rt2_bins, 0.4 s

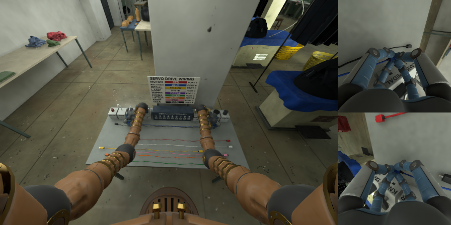R 723 -440 58, -3 -64 -77, 73 51 -45, 12, tips 0 -14 174, 17 -5 176, -4 17 176, -11 0 172. L 757 398 57, 1 64 -77, -70 55 45, 11, tips 0 14 174, 17 5 177, -4 -17 177, -11 0 173. Base. Head 0 50. Camera 116 0 973, 64 0 -77, 0 -100 0

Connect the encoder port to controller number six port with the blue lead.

0 128 128 129 128 128 128 255 128 128 128 128 128 128 128 128 128 128 128 128 128 128 129 128 128 128 255 128 128 128 128 128 128 128 128 128 128 128 128 128 128 128 128 128
